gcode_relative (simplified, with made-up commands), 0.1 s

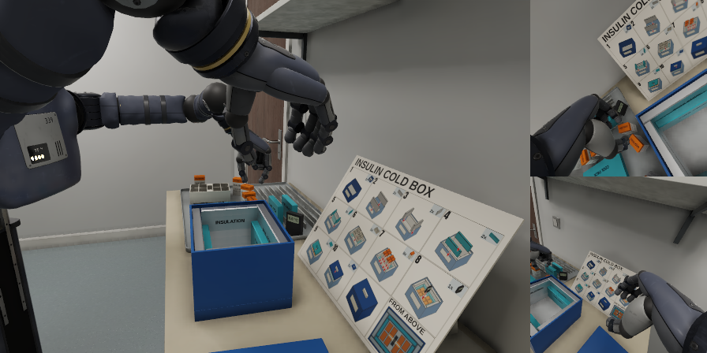R 685 -309 370, -5 47 -88, 78 57 26, 44, tips 15 17 124, 21 76 125, 4 76 125, -13 76 121, -27 79 109. L 589 135 197, -8 -4 -100, -93 -35 9, 16, tips 15 -25 124, 15 -68 125, 6 -43 74, -10 -40 66, -22 -39 59. Base. Camera 723 -671 435, -12 95 -27, 99 13 2

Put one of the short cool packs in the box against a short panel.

T1 G91 G1 X0.0 Y0.0 Z0.0 A0.0 B0.0 C0.0 S43.3
T2 G91 G1 X6.4 Y22.3 Z-4.4 A1.1 B-2.6 C0.6 S15.6
